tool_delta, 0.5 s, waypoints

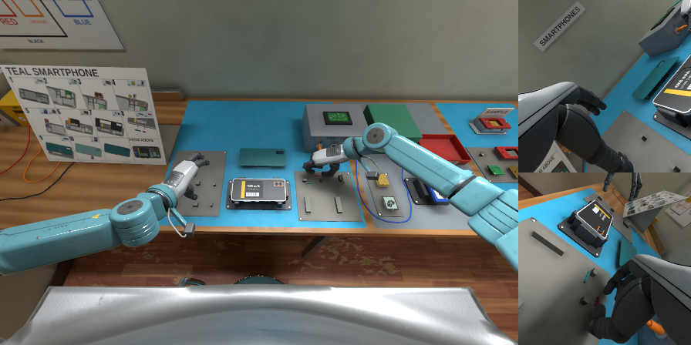R 194 577 356, -4 100 3, -98 -5 20, 11, tips 18 28 107, 18 63 108, 6 44 66. L -171 497 288, 8 91 41, -25 42 -87, 88, tips 15 5 125, 21 -98 126, 4 -98 125. Base. Head 0 58. Camera 587, 0 85 53, 100 0 0

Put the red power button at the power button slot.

R500501487498475492498t500501500i500501500m500499508 L500500500500500500499t500500500i500500500m500500500 B500500500 E500499
